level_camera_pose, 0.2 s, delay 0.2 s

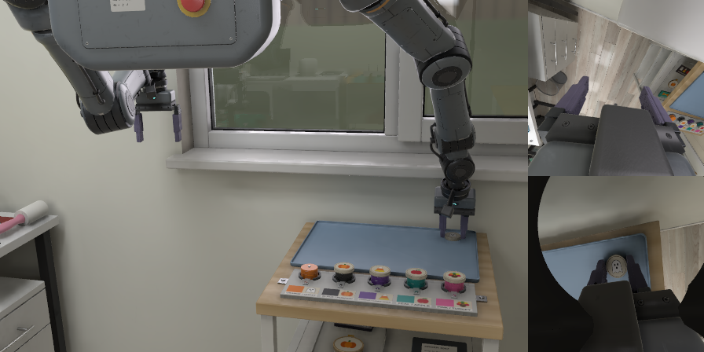R 458 564 1447, 10 94 33, 96 0 -29, 38. L -293 322 1592, 0 100 0, 99 0 -13, 94. Base. Camera 586, -1 27 96, 100 4 0
R614641612510594533596500471038 L427581648500600500599500487094 B500500500

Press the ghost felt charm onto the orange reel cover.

R614637611510594533596500471035
